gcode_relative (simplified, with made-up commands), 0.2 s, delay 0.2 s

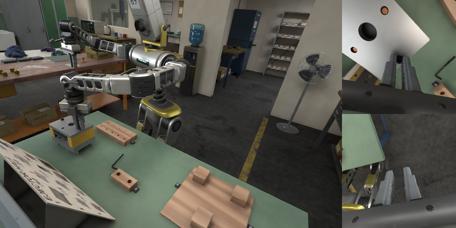R 365 -340 291, 0 0 -100, 23 -97 0, 17. L 492 83 135, 0 0 -100, -75 67 0, 11. Base. Camera 667 821 590, -62 -63 -47, -74 66 9

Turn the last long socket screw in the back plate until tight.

T2 G91 G1 X0.1 Y-0.3 Z-0.4 A-0.1 B0.1 C20.7 S25.5
